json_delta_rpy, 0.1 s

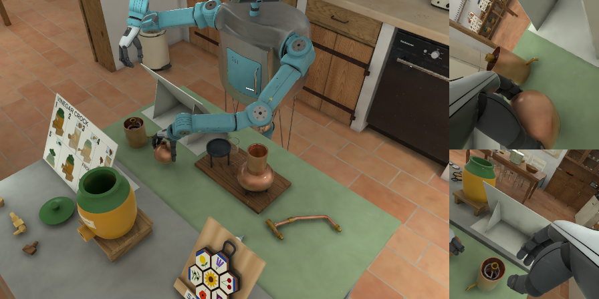R 523 -252 350, 0 26 -96, 100 1 1, 28, tips 15 25 124, 22 69 125, 4 68 125. L 613 -3 74, 24 0 -97, 0 100 0, 90, tips 15 10 124, 22 -95 125, 4 -95 125. Base. Camera 1233 938 1184, -51 -49 -71, -70 72 0

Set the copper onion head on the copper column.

{"right": {"grip": 0.30}, "left": {"position": {"x": 1.8, "y": 10.3, "z": 20.1}, "rotation": {"roll": 0.1, "pitch": 0.0, "yaw": 2.1}, "grip": 0.78}}
